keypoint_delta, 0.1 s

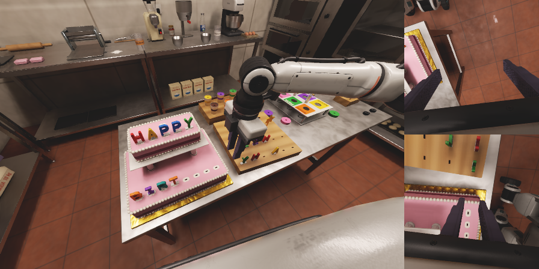R 108 387 273, 0 100 -1, 33 0 -94, 30. L -481 232 126, 0 100 0, -97 0 -26, 128. Base. Head -15 48. Camera 551, 0 74 67, 100 0 0

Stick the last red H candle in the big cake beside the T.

R544521517500500500500500500 L500499500 B500500500 E499500
